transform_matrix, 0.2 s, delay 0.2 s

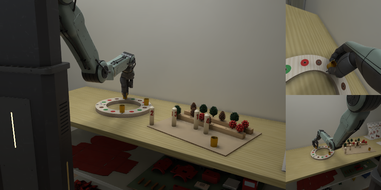R 777 -6 56, 0 0 -100, 96 28 0, 20, tips 19 36 148, 31 75 150, 8 76 150, -13 50 70. Base. Camera -813 -559 506, 93 26 -26, 27 -96 1
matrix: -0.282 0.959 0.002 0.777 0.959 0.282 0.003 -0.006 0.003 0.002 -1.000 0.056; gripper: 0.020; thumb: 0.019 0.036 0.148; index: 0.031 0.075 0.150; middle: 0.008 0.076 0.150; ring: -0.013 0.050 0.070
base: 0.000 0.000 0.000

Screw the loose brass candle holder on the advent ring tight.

matrix: 0.189 0.982 -0.005 0.776 0.982 -0.189 0.004 -0.005 0.003 -0.005 -1.000 0.056; gripper: 0.006; thumb: 0.021 0.051 0.144; index: 0.030 0.068 0.148; middle: 0.008 0.069 0.147; ring: -0.013 0.051 0.068
